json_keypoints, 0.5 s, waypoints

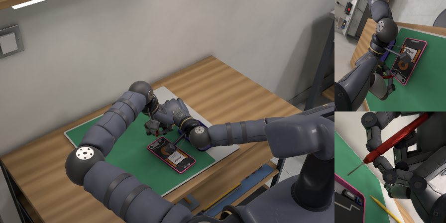R 718 37 835, 77 -5 -64, 62 31 72, 0, tips 35 65 102, 21 42 64, 5 40 64, -10 38 59, -22 38 55. L 601 116 855, 21 22 -95, 2 97 23, 0, tips 18 -36 106, 19 -57 108, 6 -45 63, -10 -43 56, -22 -42 51. Base. Camera -283 470 1796, 69 -31 -66, -39 -92 2
{"right": {"points": [625.6, 42.1, 911.4, 711.8, 33.6, 827.7, 724.2, 39.7, 842.2], "thumb": [34.7, 65.1, 102.0], "index": [20.7, 41.7, 63.9], "middle": [5.4, 40.0, 64.2], "ring": [-9.9, 38.0, 59.0], "little": [-22.1, 37.8, 54.8]}, "left": {"points": [576.3, 89.8, 968.9, 601.4, 125.9, 856.8, 601.1, 106.5, 852.2], "thumb": [17.9, -36.4, 106.4], "index": [19.0, -57.2, 108.1], "middle": [6.0, -45.4, 63.2], "ring": [-9.8, -43.2, 56.0], "little": [-21.9, -41.6, 50.7]}, "base": [0.0, 0.0, 0.000]}

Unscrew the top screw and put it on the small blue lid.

{"right": {"points": [625.6, 42.0, 911.6, 711.8, 33.5, 828.0, 724.1, 39.6, 842.5], "thumb": [34.3, 65.5, 101.7], "index": [20.6, 41.7, 64.5], "middle": [5.4, 39.7, 64.3], "ring": [-9.9, 38.0, 58.9], "little": [-21.8, 37.4, 55.0]}, "left": {"points": [578.5, 92.3, 961.8, 612.5, 138.5, 855.9, 618.2, 119.8, 851.5], "thumb": [18.8, -44.3, 102.0], "index": [19.8, -51.8, 105.7], "middle": [6.0, -45.3, 63.1], "ring": [-10.0, -42.5, 55.7], "little": [-21.6, -41.7, 50.6]}}
